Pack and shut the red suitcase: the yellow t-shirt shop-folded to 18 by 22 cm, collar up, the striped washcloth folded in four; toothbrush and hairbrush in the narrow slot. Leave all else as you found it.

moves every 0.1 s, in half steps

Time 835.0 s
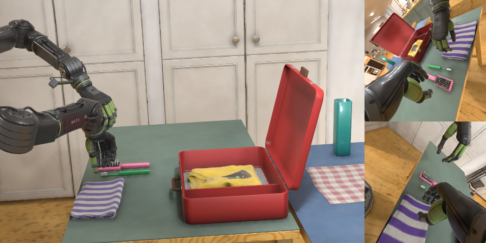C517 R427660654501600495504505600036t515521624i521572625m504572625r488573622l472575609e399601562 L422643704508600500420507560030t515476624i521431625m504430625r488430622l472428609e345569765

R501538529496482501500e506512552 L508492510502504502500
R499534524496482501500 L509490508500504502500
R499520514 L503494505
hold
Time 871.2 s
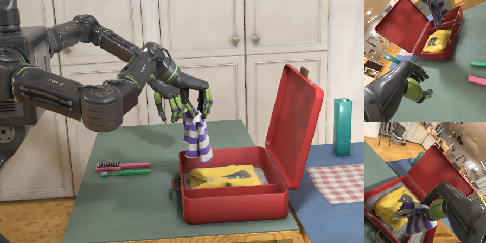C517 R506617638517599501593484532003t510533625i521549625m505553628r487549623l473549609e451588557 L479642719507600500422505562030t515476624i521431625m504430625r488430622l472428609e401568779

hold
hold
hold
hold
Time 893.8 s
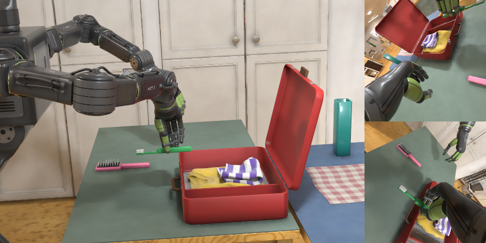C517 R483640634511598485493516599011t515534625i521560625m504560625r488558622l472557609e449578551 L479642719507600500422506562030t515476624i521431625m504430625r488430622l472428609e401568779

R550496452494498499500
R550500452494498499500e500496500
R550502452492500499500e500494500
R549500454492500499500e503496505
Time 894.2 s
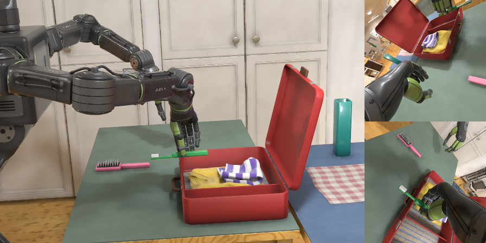C517 R495641623512597480493521598011t515534625i521560625m504560625r488558622l472557609e449578550 L479642719507600500422506562030t515476624i521431625m504430625r488430622l472428609e401568779

R549500454494498499500e505500507
R551498455494498499500e508500512
R549500454492500499500e506500511
R549500454492500499500e509500516
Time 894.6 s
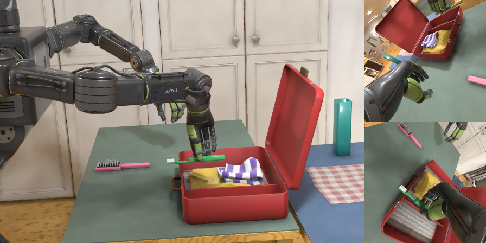C517 R506641613513596475492526596011t515534625i521560625m504560625r488558622l472557609e450578552 L479642719507600500422506562030t515476624i521431625m504430625r488430622l472428609e401569779

R549500454494498499500e511498518
R549502454494498499500
R551502455494498497500
R548510464493498497500
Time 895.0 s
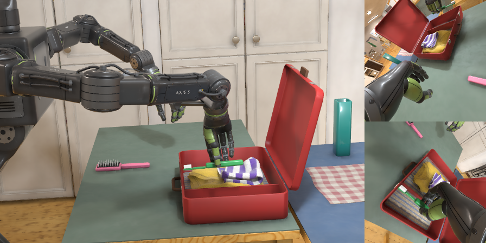C517 R518642603514595472491530595011t515534625i521560625m504560625r488558622l472557609e452578557 L479642719507600500422506562030t515476624i521431625m504430625r488430622l472428609e401569779

R546522474493498497500
R545526478493498497500
R541526479493498497500
R523514488
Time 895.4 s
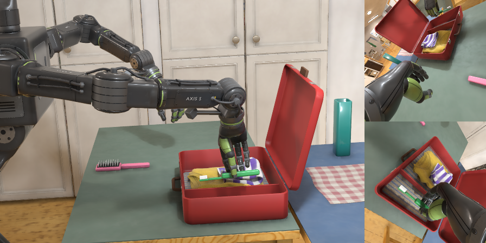C517 R527647599515593467490535593011t515534625i521560625m504560625r488558622l472557609e456581566 L479642719507600500422505562030t515476624i521431625m504430625r488430622l472428609e401569779

R507502495
hold
hold
hold
hold
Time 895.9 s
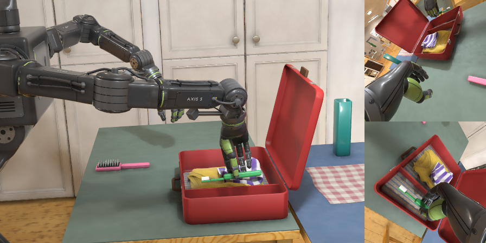C517 R528647599516593467490535593011t515534625i521560625m504560625r488558622l472557609e457582567 L479642719507600500422506562030t515476624i521431625m504430625r488430622l472428609e401569779

R499508496
R498518491
R498522489
R498520489
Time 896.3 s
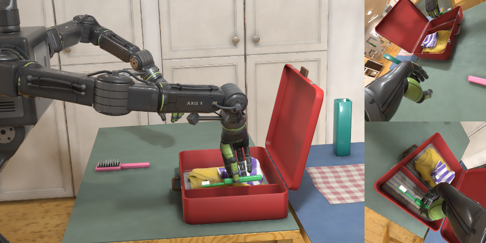C517 R528651597516593467490535593011t515534625i521560625m504560625r488558622l472557609e457584568 L479642719507600500422506562030t515476624i521431625m504430625r488430622l472428609e401569779

R498520491i500491497m501496498r500497498
R498520491
R497522493
R498522498
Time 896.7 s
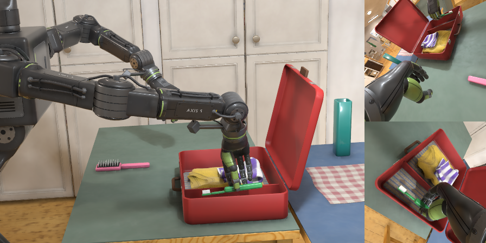C517 R528656596516593467490535593011t515534625i521560625m504560625r487558621l472557609e456586568 L479642719507600500422506562030t515476624i521431625m504430625r488430622l472428609e401569779

R498524500r500499499
R496524499
R496522497
R498522498
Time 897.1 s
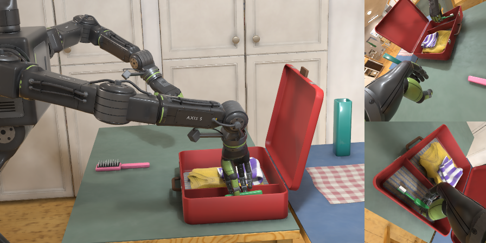C517 R528661596516593467490535593011t515534625i521560625m504560625r487559621l472557609e456589570 L479642719507600500422506562030t515476624i521431625m504430625r488430622l472428609e401569779

R498524498
R498522500
R496512499
hold
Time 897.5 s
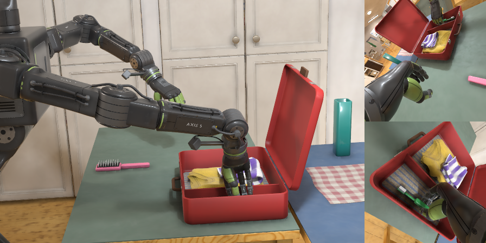C517 R528666596516593467490535593011t515534625i521560625m504560625r487559621l472557609e457592573 L479642719507600500422506562030t515476624i521431625m504430625r488430622l472428609e401569779

hold
hold
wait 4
R496502499
R496508499
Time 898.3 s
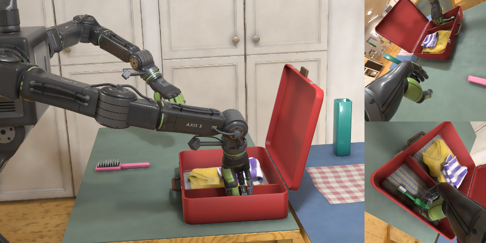C517 R528667596516593467490535593011t515534625i521560625m504560625r487559621l472557609e456592572 L479642719507600500422506562030t515476624i521431625m504430625r488430622l472428609e401569779

R498512500
R498510500
R498510500
R498510500
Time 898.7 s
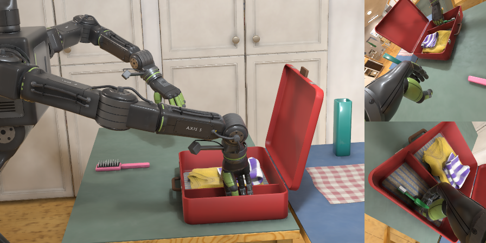C517 R528669596516593467490535593011t515534625i521560625m504560625r487559621l472557609e457594574 L479642719507600500422506562030t515476624i521431625m504430625r488430622l472428609e401569779

R496506499
hold
hold
hold
Rt500509497i500495498m500498499r500499500
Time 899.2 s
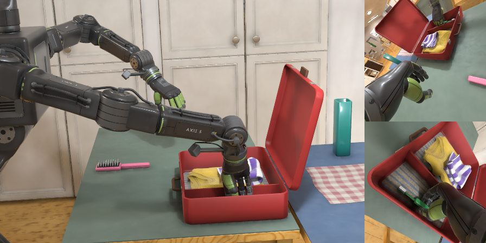C517 R528670596516593467490535593011t515534625i521560625m504560625r487559621l472557609e456595575 L479642719507600500422506562030t515476624i521431625m504430625r488430622l472428609e401569779

Rt501500500i500499500m500499500r500499500
Rt500498500i500502500m500502500r500502500l500502500
Rt500496500i500504500m500504500r500504500l500505500
Rt499493500i500507500m500507500r500507500l501509500
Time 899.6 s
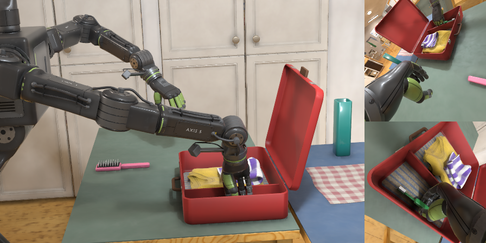C517 R528670596516593467490535593016t515531625i521562625m504562625r487561621l472559609e456594575 L479642719507600500422506562030t515476624i521431625m504430625r488430622l472428609e401569779

Rl500508500
Rt500497499i500502500m500503500r500504500l500507500
hold
hold
